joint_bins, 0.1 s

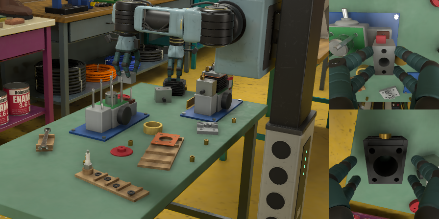R joints 79 69 -96 88 86 -73 -90, 480 -410 80, 0 0 -100, -34 94 0, 83, tips 19 -50 131, 19 50 131, -19 49 132, -19 -50 131. L joints 90 0 -95 63 -88 85 -27, 507 -54 171, 0 0 -100, -2 -100 0, 28, tips 19 22 130, 19 -23 130, -19 -22 130, -19 22 130. Torso joints 711. Base. Camera -411 1529 648, 41 -85 -32, -90 -44 3

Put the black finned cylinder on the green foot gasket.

128 128 128 128 128 128 128 190 128 128 128 128 128 128 128 128 128 128 128 128 128 128 128 128 128 128 128 31 128 128 128 128 128 128 128 128 128 128 128 128 128 128 128 128
